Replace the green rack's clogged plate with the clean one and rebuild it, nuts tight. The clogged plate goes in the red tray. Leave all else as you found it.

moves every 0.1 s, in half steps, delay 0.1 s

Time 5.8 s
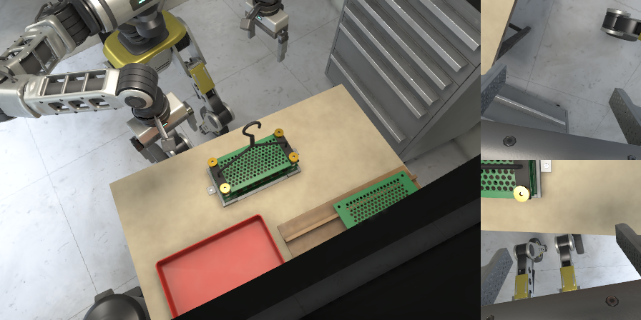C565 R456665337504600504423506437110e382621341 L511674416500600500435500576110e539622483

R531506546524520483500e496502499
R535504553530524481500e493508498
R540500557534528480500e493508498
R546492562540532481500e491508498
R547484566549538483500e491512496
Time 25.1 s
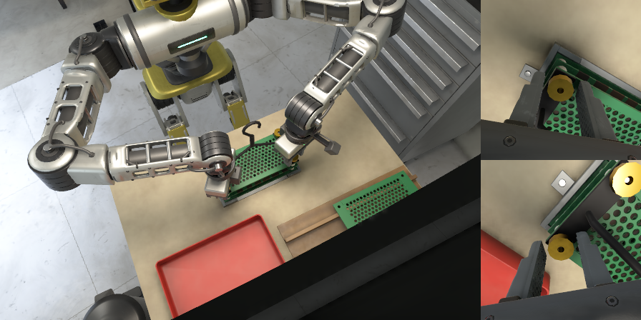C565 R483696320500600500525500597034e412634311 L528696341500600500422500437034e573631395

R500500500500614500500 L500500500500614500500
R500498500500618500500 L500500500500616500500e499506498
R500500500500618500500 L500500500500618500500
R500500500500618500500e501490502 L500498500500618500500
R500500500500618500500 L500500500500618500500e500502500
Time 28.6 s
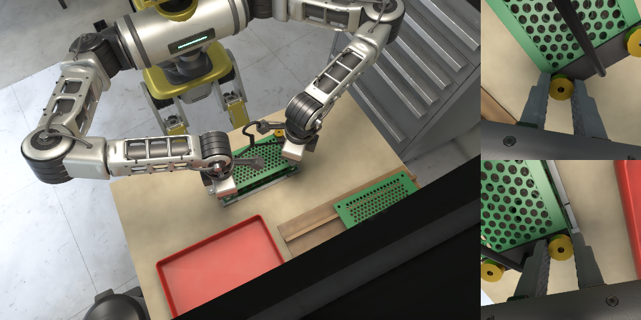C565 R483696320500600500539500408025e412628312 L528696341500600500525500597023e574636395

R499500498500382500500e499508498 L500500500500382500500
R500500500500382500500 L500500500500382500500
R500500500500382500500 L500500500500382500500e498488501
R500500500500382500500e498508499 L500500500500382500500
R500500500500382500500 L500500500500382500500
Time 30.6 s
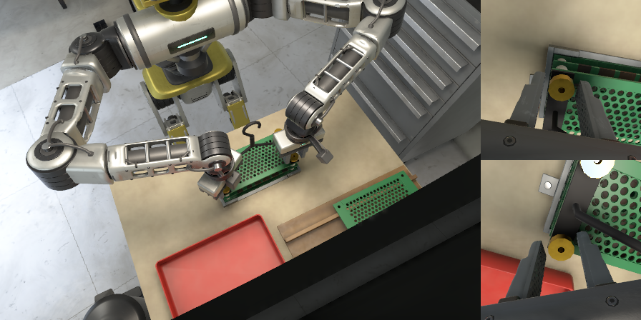C565 R483696320500600500562500578035e412633311 L528696341500600500404500473034e574632396

R502500499500618500500 L500500500500618500500
R500500500500618500500 L500500500500618500500
R500500500500618500500e501490502 L500500500499618498500e499504498
R500500500500618500500 L500500500499618498500
R500500500500618500500e503486503 L498500501500618500500
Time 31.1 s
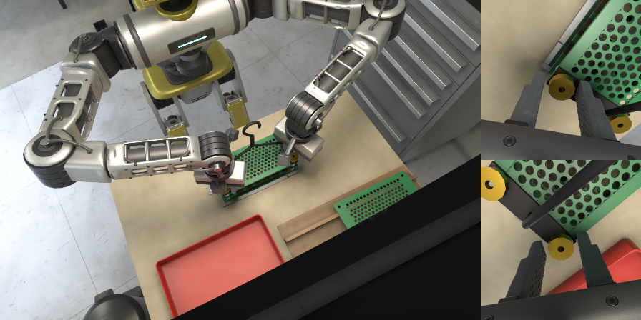C565 R483696319500600500598500479035e412631311 L528696341500600500433500575034e574633396

R500500500500618500500 L500500500500618500500
R500500500500618500500 L500500500500618500500e500502500
R500500500500618500500 L500500500500618500500
R500500500500618500500e505486503 L500500500500618500500
R500500500500618500500 L500500500500618500500
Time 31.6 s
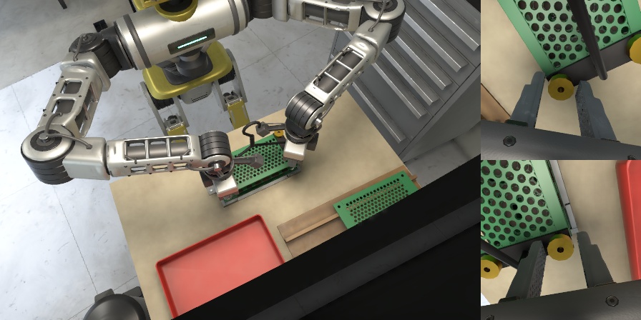C565 R483696319500600499524499403035e412628312 L528696341500600500538500592034e574635396

R500500500500618500500e501484504 L500500500500618500500
R500500500500618500500 L500500500500618500500e500502500
R500498500500618500500 L500500500500618500500
R500500500502618499500 L500500500500618500500
R500500500502618499500e503484505 L500500500500618500500e500502500
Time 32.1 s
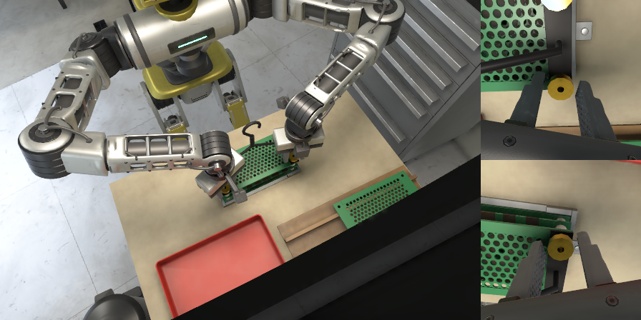C565 R483696319500600499423500436035e413624313 L528696341500600500600500506034e574636395

R500500500500610500500 L500500500500608500500
R500498500500568500500 L500500500500568500500
R500500500500524500500 L500500500500524500500
hold
hold
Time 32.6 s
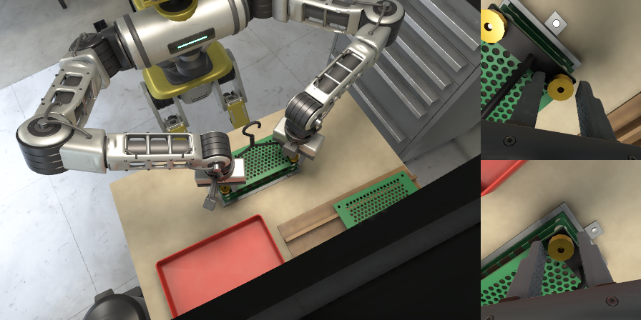C565 R483696319500600500400500495035e414621314 L528696341500600500584500445034e574637395

R500500500500486500465 L500500500500492500466
R498502501500470500500 L500502500500478500500
R498502501500434500500e498504499 L500502500500440500500
R500500500500400500500 L500502500500402500500
R500500500500386500500 L500502500499384498500e501490502
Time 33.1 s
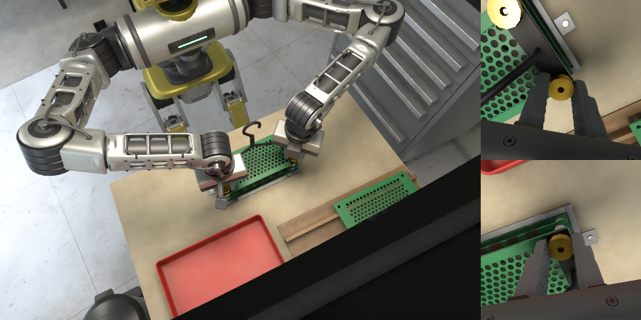C565 R483696319500600500409500459025e414622314 L528696341500600500597500475024e574637395

R500500500500382500500 L500502500499382498500
R500500500500382500500e499514496 L500502500500382500500
R500500500500382500500 L502500499500382500500
R500500500500382500500e497512497 L502500499500382500500e500492500
R498500501500382500500 L502500499500382500500
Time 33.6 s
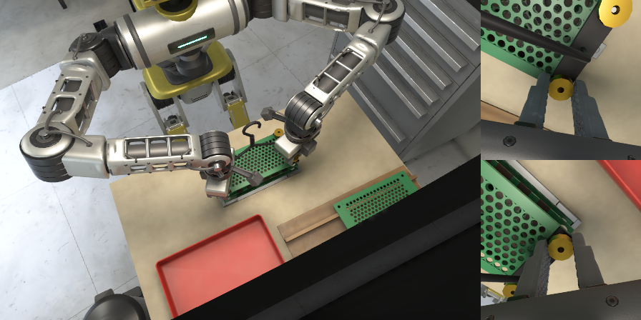C565 R483696319500600500496500400025e413626312 L528696341500600500565500576024e574636395

R498500501500382500500e499510498 L502500499500382500500
R498500501500382500500 L502500499500382500500
R500500500500382500500 L502500499500382500500e498494499
R500500500500382500500e499508498 L502500499499380498500
R500500500500382500500 L502500501500380500500
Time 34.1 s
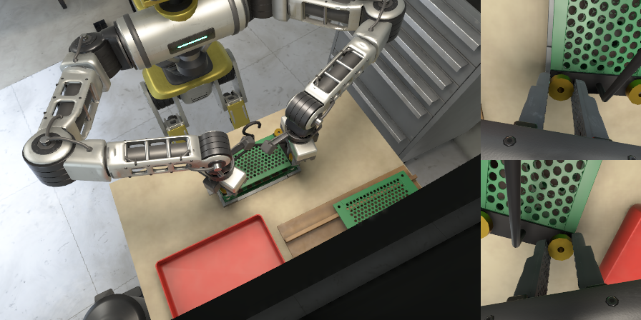C565 R483696319500600500588500452025e412630311 L528696341500600500460500592024e574634395

R500500500500382500500 L501500502500382500500
R500500500500382500500e498508499 L501500502502382499500e498490499
R500500500500382500500 L501500502502382499500
R500500500500382500500e496504499 L501500502500382500500
R500500500500382500500 L501500502500382500500
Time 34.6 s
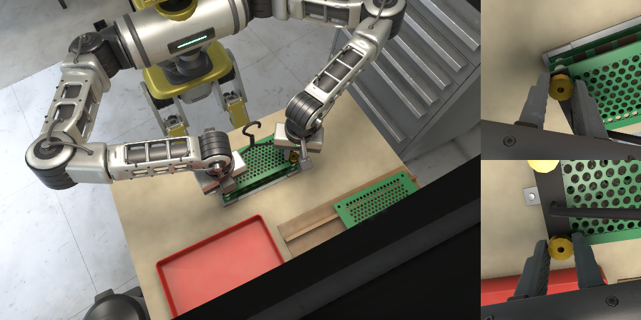C565 R483696319500600500581500558025e412632311 L528696341500600500400500504024e574632395

R500500500500382500500 L501500502500382500500e498490501
R500500500500390500500 L500500500500390500500
R500500500500432500500 L500500500502432499500
R500500500500476500500 L500500500500476500500
hold
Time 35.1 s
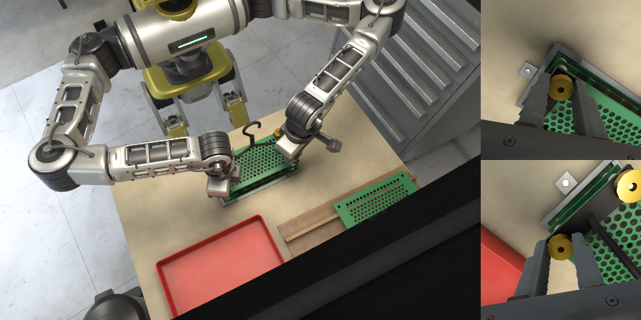C565 R483696319500600500509500600025e412634311 L528696341500600500432500427024e574631395

hold
R500500500500512500510 L500500500500510500510
R500500500500530500500e498494501 L500500500500524500500
R500500500500566500500 L500500500500560500500e500500500
R500500500500598500500 L500500500500598500500
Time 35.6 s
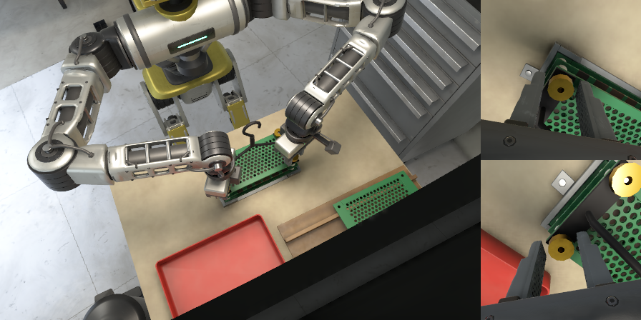C565 R483696319500600500526500597035e412634311 L528696341500600500422500437034e574631396

R500500500500614500500e501490502 L500500500500614500500
R500500500500618500500 L500502500500618500500e499506498
R501500502500618500500 L500500500500618500500
R500500500500618500500 L500500500500618500500
R500500500500618500500e501488502 L500500500502618499500e499504498
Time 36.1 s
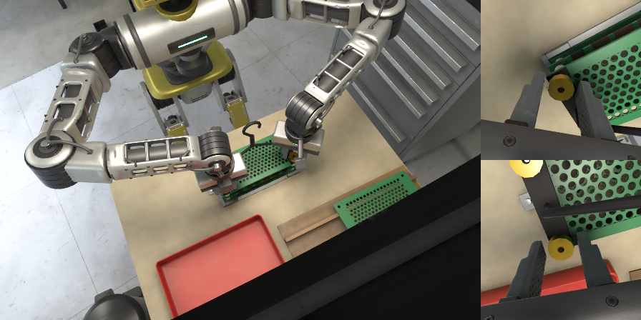C565 R483696320500600500597500523035e412632311 L528696341500600500408500539034e574633396

R500500500500618500500 L500500500502618499500
R500500500500618500500 L500500500500618500500
R500502500500618500500e503488503 L501500502500618500500e502504501
R500500500500618500500 L500500500500618500500
R500498500500618500500 L500500500500618500500
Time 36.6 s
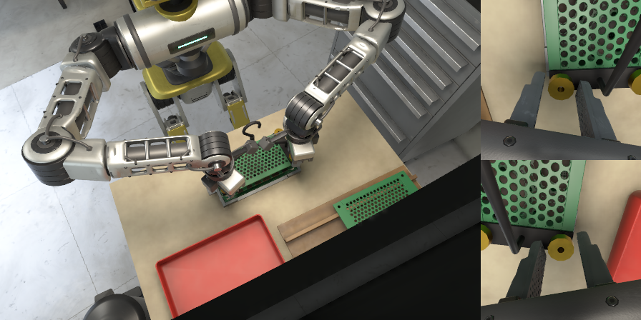C565 R483696319500600499563499423035e412629312 L528696341500600501495499600034e574634395

R500500500501618502500e503486503 L500500500500618500500e502502501
R500500500500618500500 L500500500500618500500
R500500500500618500500e501484504 L500500500500618500500
R500500500500618500500 L500500500500618500500
R500500500500618500500 L500500500500618500500e500502500
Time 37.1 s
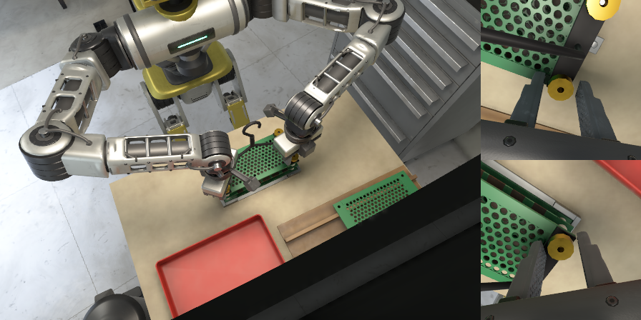C565 R483696319500600500458500409035e413625312 L528696341501600500587499549034e574636395

R500500500500616500500 L500500500500618500500
R500500500500616500500e503482505 L500500500501618502500
R500500500500610500500 L500500500501610502500
R500500500500570500500 L500500500500568500500
hold
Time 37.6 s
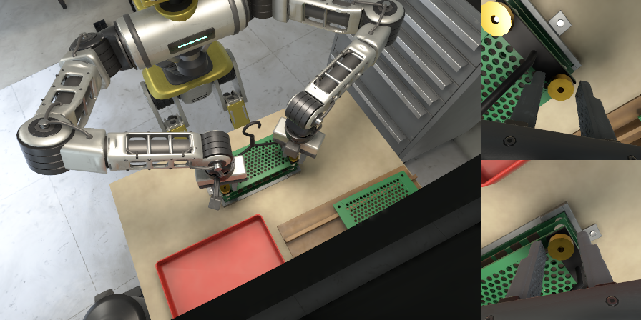C565 R483696320500600500400500490035e414621314 L528696341500600500586500449034e575638396

hold
L500500500500500500500
hold
R500500500500498500465 L500500500500498500466
R500498500500488500500 L500500500500492500500
R500498500500472500500 L500500500500478500500
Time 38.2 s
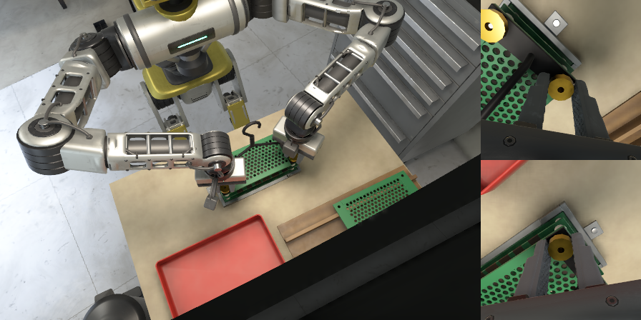C565 R483696320500600500400500493023e414621314 L528696341500600500584500446025e575638395

R500498500500436500500e498504499 L500500500500440500500e500492500
R500498500500400500500 L500500500500402500500
R500498500500386500500e495514495 L502500499500384500500
R500498500500382500500 L502500499500382500500
R500498500502382499500e497512497 L502500499500382500500e498492501
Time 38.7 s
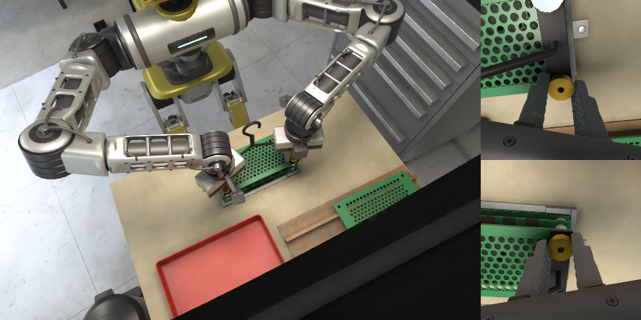C565 R483696320500600500434500424023e413624313 L528696341500600500598500519024e574637395

R500498500502382499500 L500500500500382500500
R500498500500382500500 L500500500500382500500
R500498500500382500500e497510497 L500500500500382500500e498492501
R500498500500382500500 L502500499500382500500
R500498500500382500500e499508498 L502500499500382500500
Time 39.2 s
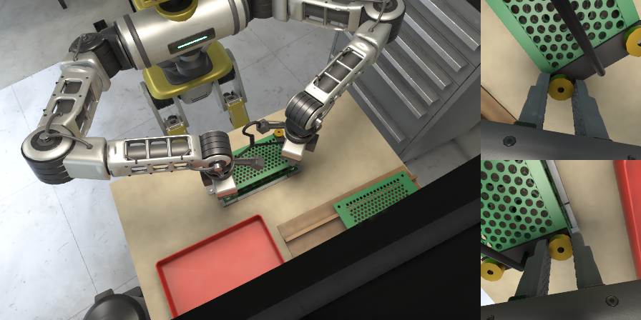C565 R483696319500600500539500408023e412628312 L528696341500600500526500597024e574635395

R500498500500382500500 L500500500499382498500
R500498500500382500500 L500500500499382498500e498492499
R500498500500382500500e498508499 L500500500500382500500
R500498500500382500500 L500500500500382500500
R500498500500382500500e498506499 L500500500500382500500
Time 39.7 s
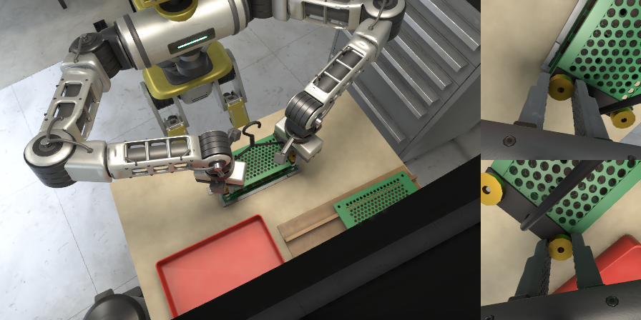C565 R483696319500600499600500495023e412631311 L528696341500600500424500566024e574633395

R500498500500382500500 L500500500500382500500
R500498500500382500500 L500500500500382500500e498488501
R500498500500382500500 L500500500500382500500
R500498500500382500500e502506499 L500500500500382500500
R500498500501390502500 L500500500500390500500
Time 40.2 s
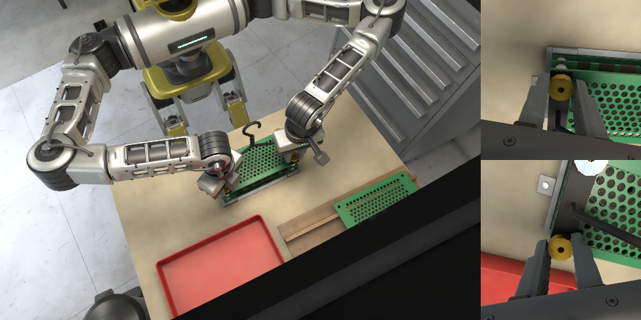C565 R483696319500600500548500588023e411634311 L528696341500600500408500461024e574631395

R500498500500432500500 L500500500500432500500
R500498500500476500500 L500500500500476500500
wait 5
R500496500
hold
hold
R500496500500506500511 L500500500500506500510
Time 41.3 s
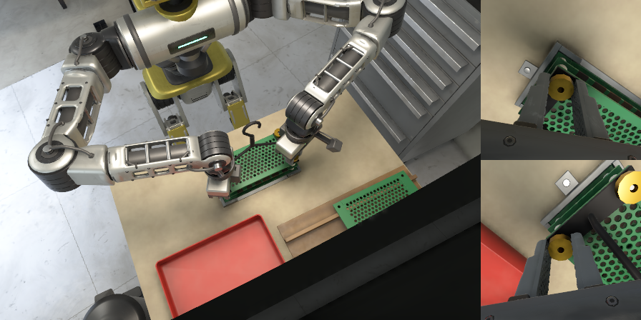C565 R483696319500600500509500600023e412635311 L528696341500600500432500427024e574631396

R500496500500518500500 L500500500500522500509
R500498500500556500500e501488502 L500500500500560500500e500498500
R498502501500594500500 L500500500500596500500
R499502502500610500500 L500500500500614500500
R500500500500612500500e502490501 L500500500500618500500e499506498
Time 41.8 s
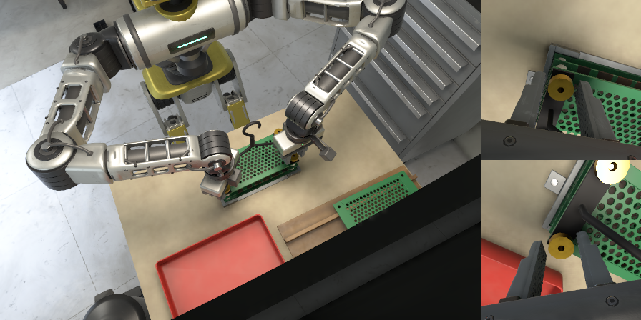C565 R483695319500600499547500588034e411633311 L528696341500600500408500462034e574631396

R500500500501614502500 L500500500500618500500
R500500500500614500500 L500500500500618500500
R500500500500614500500e501490502 L500500500500618500500e499504498
R500500500500614500500 L500500500500618500500
R500500500500614500500e505488503 L500500500500618500500
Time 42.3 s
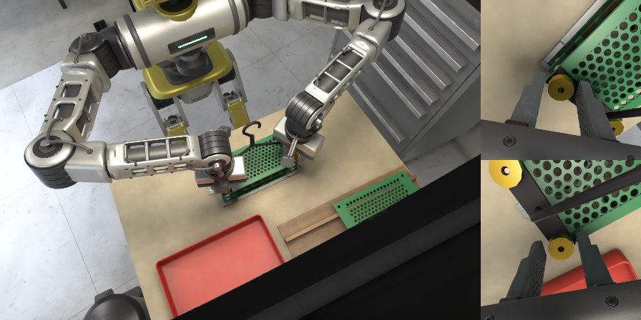C565 R483695319500600500600500500034e412631311 L528696341500600500425500566034e574633395

R500500500500614500500 L502502501500618500500
R500500500500614500500 L500500500500618500500e500500500
R500500500500612500500 L500500500500618500500
R500500500500612500500e503484503 L500500500500618500500
R500500500500614500500 L500500500500618500500
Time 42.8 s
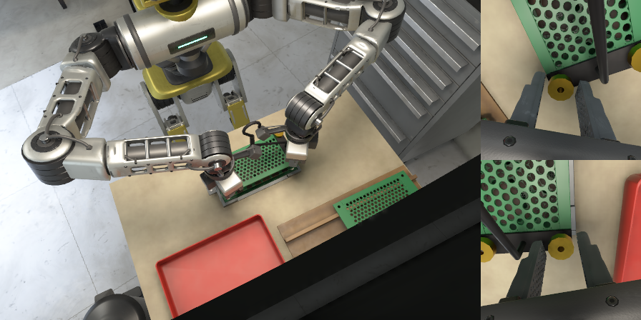C565 R483695319500600500548500412034e412628312 L528696341500600501527499596034e574635395

R500500500500614500500 L500500500500618500500
R500500500500614500500e503486503 L500500500500618500500e501504502
R500500500500614500500 L500500500500618500500
R500500500500614500500e503484505 L500500500500618500500
R500500500500614500500 L500500500500618500500
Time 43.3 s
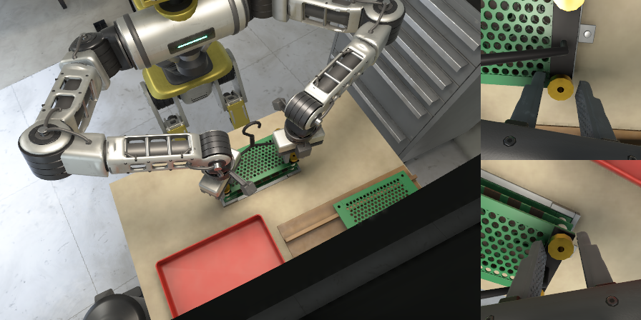C565 R483695320500600500445500416034e413624313 L528696341501600500598499518034e574636395

R500498500500606500500 L500500500500610500500e500500500
R500500500500566500500 L500500500500568500500
hold
R500500500
R500500500500500500500 L500500500500500500500
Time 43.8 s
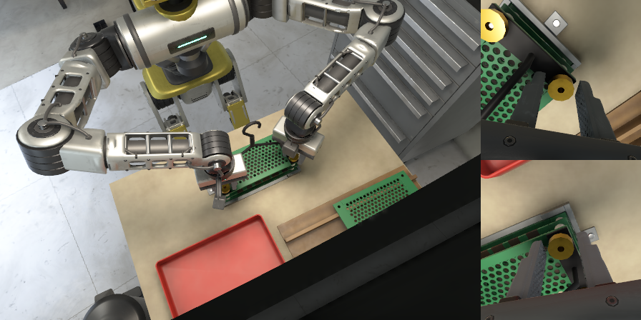C565 R483695319500600500403500474034e414622314 L528696341501600500584499446033e574637395

hold
R500500500500498500466 L500500500500498500466
R500500500500494500500 L500500500500492500500
R500502500500482500500 L500500500500480500500
R500502500500444500500 L500498500500442500500
R500502500500406500500e497510497 L500498500500402500500e501494502
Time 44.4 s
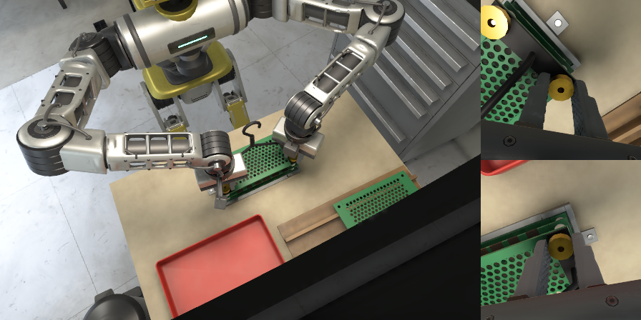C565 R483695319500600500405500468025e413622313 L528696341501600500588499452024e574637395

R500502500500390500500 L500498500500384500500
R500502500500386500500 L500498500500382500500
R500502500502386499500e497512497 L500498500498382501500e501492502
R500502500500386500500 L502498499498382501500
R500502500500386500500 L502498499500382500500
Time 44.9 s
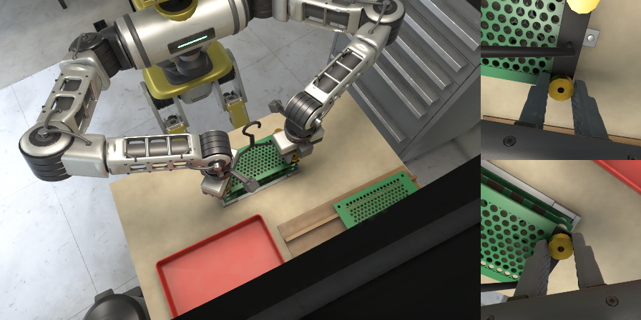C565 R483695319500600500474500403025e413625312 L528696341500600500586500551024e574636395

R500502500500386500500e497512497 L500498500500382500500e495492497
R500502500500386500500 L500498500500382500500
R500502500500386500500 L500498500500382500500
R500502500500386500500e499510498 L500498500500382500500e498490499
R500502500500386500500 L500500500500382500500
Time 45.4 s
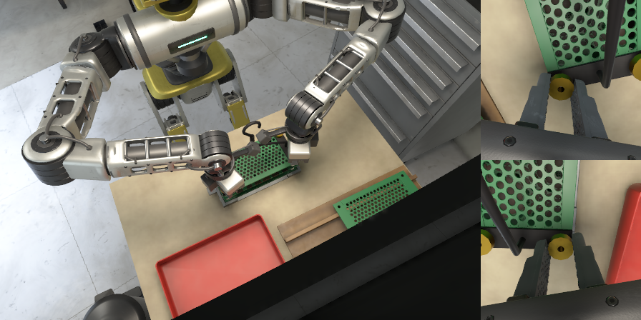C565 R483695319500600500573500432025e412629312 L528696341500600500492500600023e574635395

R500502500500386500500 L500500500500382500500
R500502500500386500500e499508498 L499500498500382500500e498492501
R500502500500386500500 L499500498500382500500
R498502501500386500500 L500500500500382500500
R498502501500386500500e499506498 L500500500500382500500e498492501
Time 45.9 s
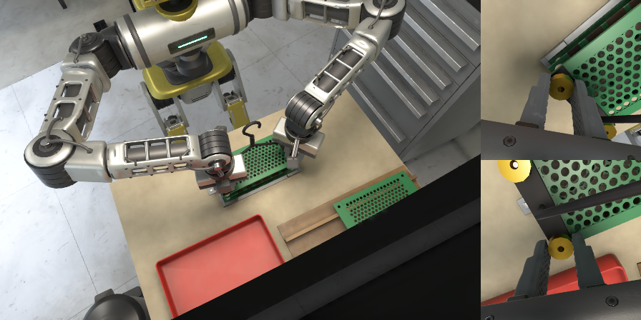C565 R483695320500600500595500532025e412632311 L528696341500600500407500537023e574633395

R500502500500386500500 L500500500500382500500
R500502500500386500500 L500500500500382500500
R500500500500394500500e500506500 L500500500499390498500e498490499
R500496500500434500500 L502494499499432498500
R500492500 L502490499500476500500
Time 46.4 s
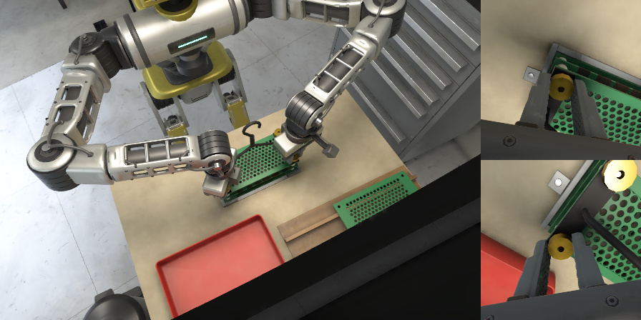C565 R483695320500600500519500598025e411634311 L528696341500600501425501434023e573631395

hold
R500498500500500500500 L500498500
hold
hold
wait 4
R500488500500518500500 L500488500500512500500
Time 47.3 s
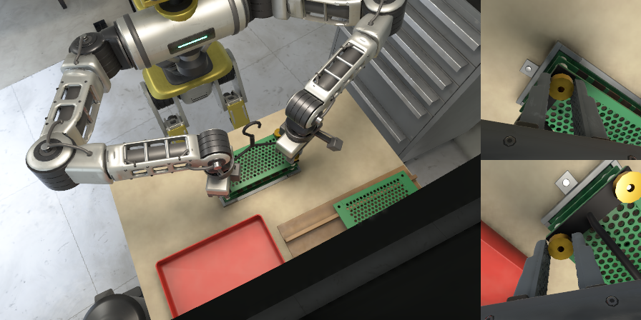C565 R483694320500600500509500600025e411633311 L528695341500600500432501427023e573630396

R500474500500538500500 L500476500500524500500
R499460498500554500500 L502466499500536500500
R497456497500566500500e495470505 L506464500500546500500
R491464490501582502500e491468506 L516470500500562500500
R483480482501596502500 L531484500500578500500
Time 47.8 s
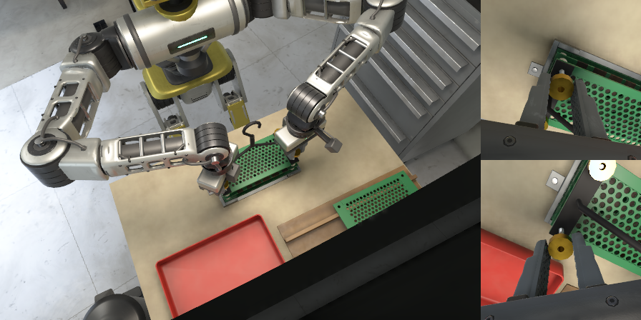C565 R483687319500600500546500589025e411629312 L528688341500600500415500447023e574628397

R473506470500602500500 L548508502500584500500
R466528459498604501500 L559528503500586500500e519518530
R463542456500604500500 L561540502500586500500
R463546456500604500500e469512500 L560544500500586500500
R467550461500602500500e475512500 L548552502500584500500
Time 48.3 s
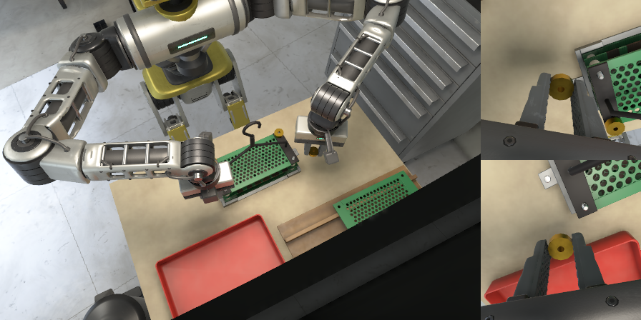C565 R475690311500600500599500514025e403629312 L541691341500600500402500522023e578632403

R473552468498602501500e479516499 L533560501499584498500
R482562480498604501500e489526497 L517566502499580498500
R491566490500600500500e499526496 L506564500500570500500
R497560497500582500500e505520497 L502550499500552500500
R500546500500562500500 L500534500500534500500
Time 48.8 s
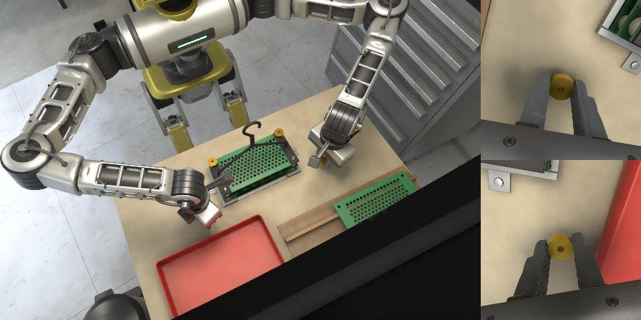C565 R469706303500600500567500426025e399634311 L549708342500600500443500582023e580640406

R501530502500536500500 L498522501500518500500
R500520500 L498516501
R500510500500502500500 L500508500
hold
hold
